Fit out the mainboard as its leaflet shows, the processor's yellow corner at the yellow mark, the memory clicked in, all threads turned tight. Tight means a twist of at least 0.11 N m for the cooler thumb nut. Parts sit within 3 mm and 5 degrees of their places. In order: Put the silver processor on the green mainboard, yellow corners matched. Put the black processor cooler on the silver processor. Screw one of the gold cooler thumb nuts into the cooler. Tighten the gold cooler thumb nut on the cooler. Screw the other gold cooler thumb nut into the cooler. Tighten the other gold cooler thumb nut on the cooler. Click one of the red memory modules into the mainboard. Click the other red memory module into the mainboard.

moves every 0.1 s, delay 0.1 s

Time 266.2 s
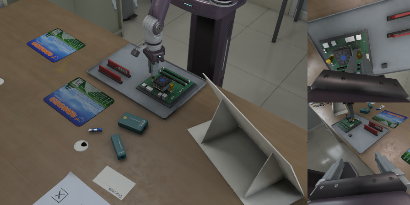C544 R465713635522559422404498472094e455611681 L500733536500600500455500589014e529618561

L501502500500546500500
L501500500500558500500
L500500499500560501500
L500500499500560501500
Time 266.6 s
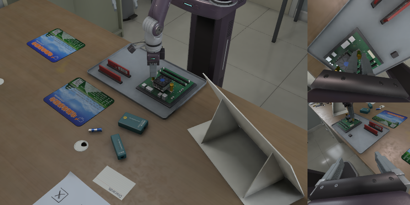C544 R465713635522559422404498472094e455611681 L500734536500600500499500600014e529619560

L500500499500561500500
L500500499500561500500
L500500499500560500500
L500500499500560500500
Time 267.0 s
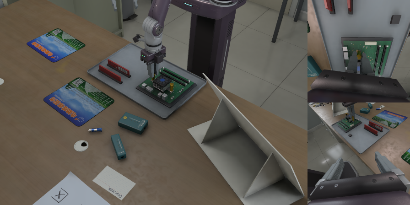C544 R465713635522559422404498472094e455611681 L500734536500600500583500555014e529619560

L500500500500560500500
L499500500500560500500
L499500500500560500500
L500499500500561500500
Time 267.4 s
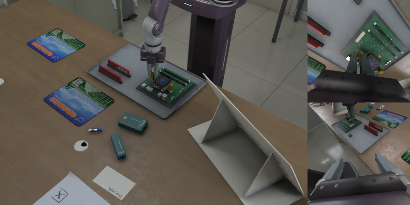C544 R465713635522559422404498472094e455611681 L500734536500600500598500482014e529619560

L500499500500561500500
L500499501500560501500
L500500501499560501500
L500499501500560501500
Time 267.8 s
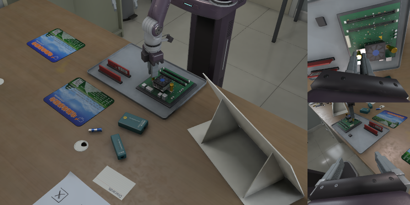C544 R465713635522559422404498472094e455611681 L500734536500600500548500412014e529619560

L500499501500561500500
Re501500500 L500499501499561500500e497498498
L501499501500560500500
L501499500500560500500
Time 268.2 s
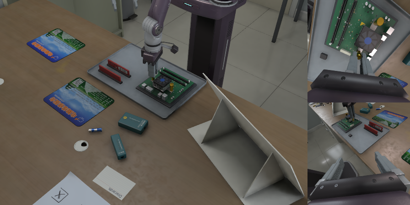C544 R465713635522559422404498472094e455611681 L500734536500600500452500412014e528619560

L501499501500560501500
L501499500500560501500
L501499500500560500500
L501499500499561500500
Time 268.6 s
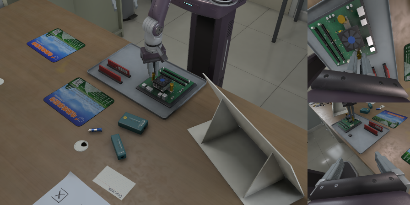C544 R465713635522559422404498472094e455611681 L500734536500600500405500470014e528618560

L501499500499556501500
L501499500500535501500
L501499500500513500500
hold
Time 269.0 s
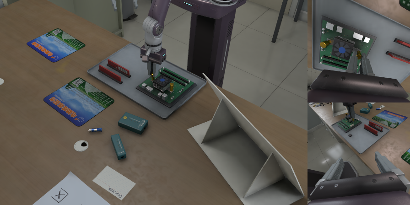C544 R465713635522559422404498472094e455611681 L500734536500600500415500552014e528618560

hold
L501498500500500500510
L501497500500496500509
L500497500500475500500
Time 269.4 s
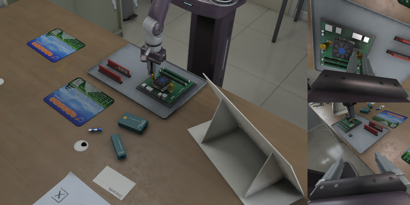C544 R465713635522559422404498472094e455611681 L500734536500600500416500554014e528618560

L500497499500453500500
L500497499500442500500
L501499500500440500500
L501500501500439500500
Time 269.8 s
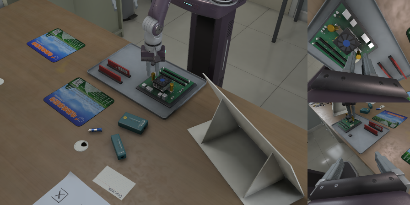C544 R465713635522559422404498472094e455610681 L500734536500600500401500489023e529618560

L501500501500440500500
L501499500500439500500
L501499500500440500500
L501499500500440500500
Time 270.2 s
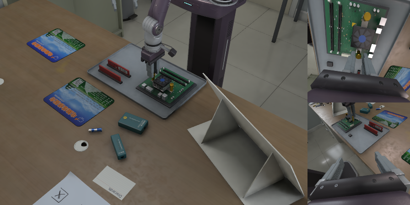C544 R465713635522559422404498472094e455611681 L500734536500600500445500416023e529618560

L501499500500440500500
L501499500500439500500
L501499500500441500500
L501500501500440500500
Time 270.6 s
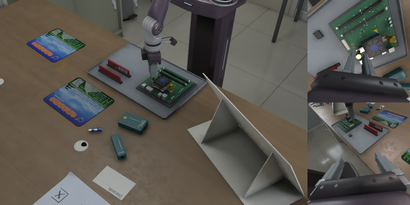C544 R465713635522559422404498472094e455611681 L500734536500600500519500402023e529618560

L501500501500440501500
L501499500500440501500
L501499500500439500500
L501499500500439500500
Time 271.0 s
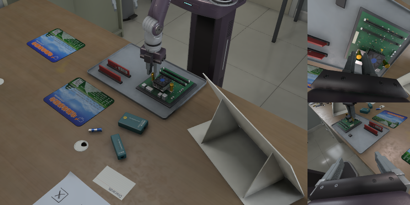C544 R465713635522559422404498472094e455611681 L500734536500600500593500462023e529618560

L501499500500440500500
L501499500500440501500
L501499500500439501500
L501499500500440500500
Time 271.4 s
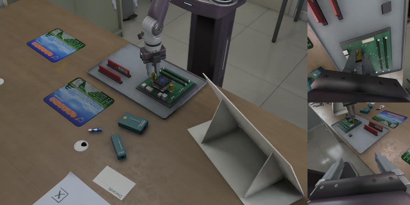C544 R465713635522559422404498472094e455611681 L500734536500600500588500548023e529618560

L501499500500440500500
L501500501500440500500
L501500501500440500500
L501499500500440500500
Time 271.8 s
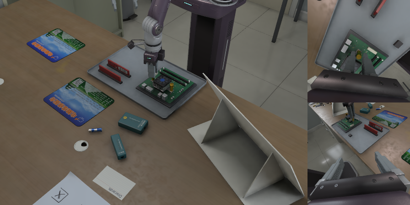C544 R465713635522559422404498472094e455611681 L500734536500600500518499598023e529618560

L501499500500444500484
L501499500500464500500
hold
hold
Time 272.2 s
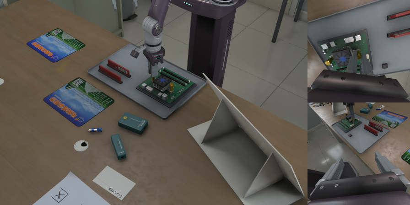C544 R465713635522559422404498472094e455611681 L500734536500600501456499590014e529618560

hold
hold
L501499500499524501500
L501500500499549501500
L501500500500560500500
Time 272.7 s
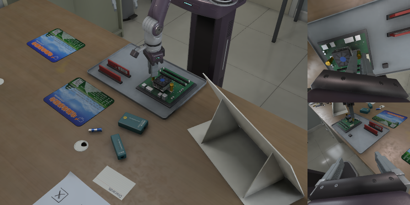C544 R465713635522559422404498472094e455611681 L500734536500600500466500594014e529618560

L501500500500560500500
L501500500500560500500
L501499500500560500500
L501500500500560500500
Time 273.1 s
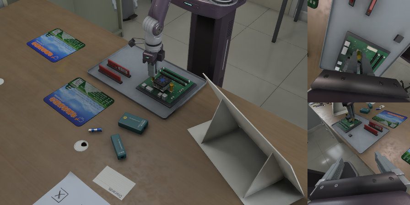C544 R465713635522559422404498472094e455611681 L500734536500600500542500591014e529618560

L501500499500560500500
L501499499500561500500
L501499499500560500500
L500499499500560500500
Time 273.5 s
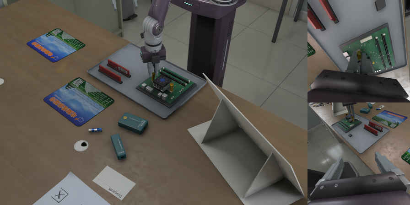C544 R465713635522559422404498472094e455611681 L500734536500600500599500514014e529618560

L500500499500561500500
L500499499499560500500
L500499499499560501500
L500499499500560501500
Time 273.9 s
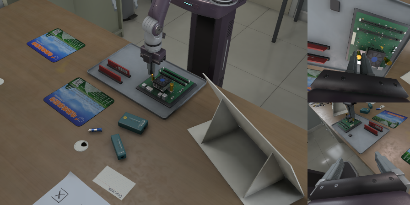C544 R465713635522559422404498472094e455611681 L500734536500600500574500433014e529618560

L500499500500560500500
L500499500499561500500
L500499500500561501500
L500499500500561501500
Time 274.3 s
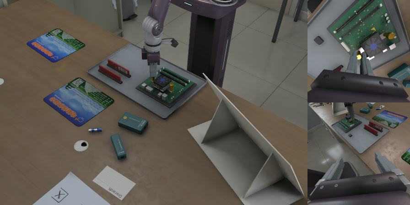C544 R465713635522559422404498472094e455611681 L500734536500600500495500400014e529618560

L500499500500560501500
L500499500500560500500
L500499500499560500500
L500499500500561501500
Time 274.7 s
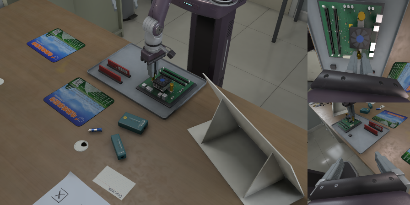C544 R465713635522559422404498472094e455611681 L500734536500600500420500440014e529618560

L500499500500561501500
L500499500500560500500
L500499500499556500500
L500499500500535501500
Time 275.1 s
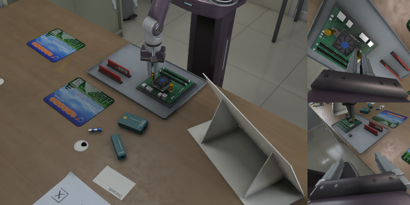C544 R465713635522559422404498472094e455611681 L500734536500600500403500525014e529618560

L500499500500514501500
hold
hold
L501499500500500500510
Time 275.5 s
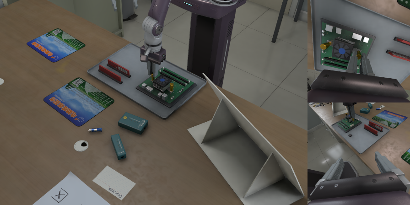C544 R465713635522559422404498472094e455611681 L500734536500600500416500554014e529618560

L501499500500500500509
L501499501
hold
L501499501500496501500
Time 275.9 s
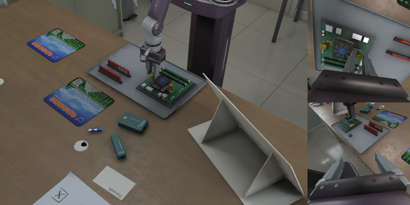C544 R465713635522559422404498472094e455611681 L500734536500600500416500554023e529618560

L501499500500475500500
L501499500500453500500
L501500500500442500500
L501500500500440500500
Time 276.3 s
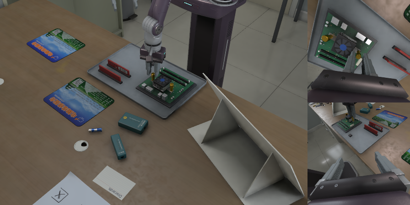C544 R465713635522559422404498472094e455611681 L500734536500600500402500522023e529618560

L501499500500439500500
L501499500500439500500
L501499501500440500500
L501500501500440500500
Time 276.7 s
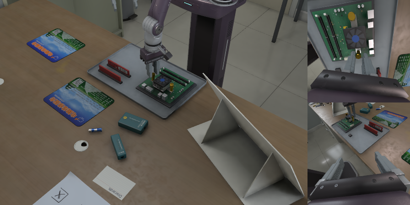C544 R465713635522559422404498472094e455611681 L500734536500600500421500439023e529618560

L501499500500440500500
L501499500500439500500
L501499500500439500500
L501500500500440500500
